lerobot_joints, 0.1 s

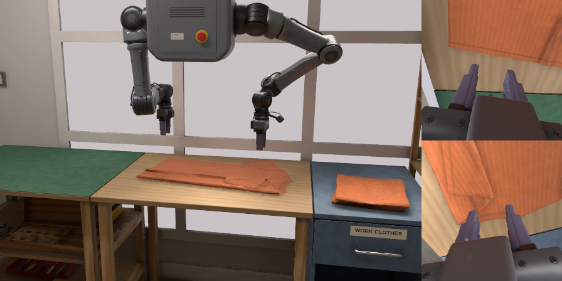R joints 54 62 -116 127 -46 -46 59, 177 -265 972, 0 0 -100, 99 -15 0, 41. L joints -8 -6 10 104 -37 -97 -72, 372 236 972, 0 0 -100, -99 15 0, 40. Torso joints 751. Base. Camera -1763 -413 1478, 95 18 -24, 19 -98 0
{"right_j1.pos": 54.4, "right_j2.pos": 62.2, "right_j3.pos": -116.2, "right_j4.pos": 127.3, "right_j5.pos": -46.0, "right_j6.pos": -45.6, "right_j7.pos": 58.6, "right_grip.pos": 43, "left_j1.pos": -8.0, "left_j2.pos": -5.5, "left_j3.pos": 9.7, "left_j4.pos": 104.4, "left_j5.pos": -37.3, "left_j6.pos": -97.1, "left_j7.pos": -71.9, "left_grip.pos": 42, "t1.pos": 751.0, "forward.pos": 0.0, "left.pos": 0.0, "turn_left.pos": 0.0}

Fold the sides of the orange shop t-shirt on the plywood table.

{"right_j1.pos": 53.3, "right_j2.pos": 62.5, "right_j3.pos": -116.7, "right_j4.pos": 128.2, "right_j5.pos": -44.8, "right_j6.pos": -47.2, "right_j7.pos": 58.1, "right_grip.pos": 43, "left_j1.pos": -8.1, "left_j2.pos": -5.5, "left_j3.pos": 9.7, "left_j4.pos": 104.5, "left_j5.pos": -37.3, "left_j6.pos": -97.1, "left_j7.pos": -71.8, "left_grip.pos": 42, "t1.pos": 751.1, "forward.pos": 10.2, "left.pos": -2.6, "turn_left.pos": 0.0}
